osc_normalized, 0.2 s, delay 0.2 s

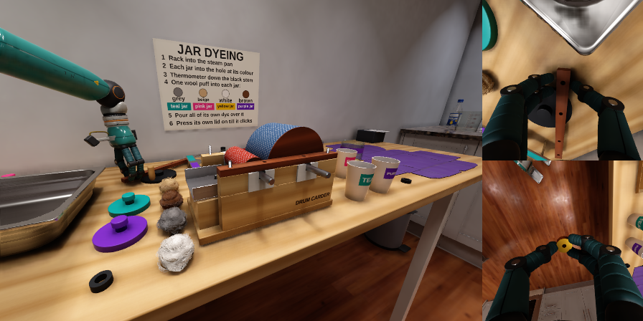R 461 -207 1064, 2 2 -100, 77 64 2, 13, tips 0 -15 144, 12 16 146, -12 14 146. L 480 566 885, -1 -12 -99, 7 99 -12, 25, tips 0 21 146, 12 -21 146, -12 -21 147. Base. Head 27 17. Camera 192 42 1083, 85 43 -30, 45 -89 0

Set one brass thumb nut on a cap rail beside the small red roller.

[0.000, 0.000, 0.000, 0.000, 0.000, 0.000, 1.00, 0.000, 0.000, 0.000, 0.000, 0.000, 0.000, 0.000, 0.000, 0.000, 0.000, 0.000, 0.000, 0.000, 0.000, 0.000, 0.97, 0.000, -0.012, 0.000, 0.000, 0.014, 0.000, 0.000, 0.011, 0.000, 0.000, 0.000, 0.000, 0.000, 0.000]
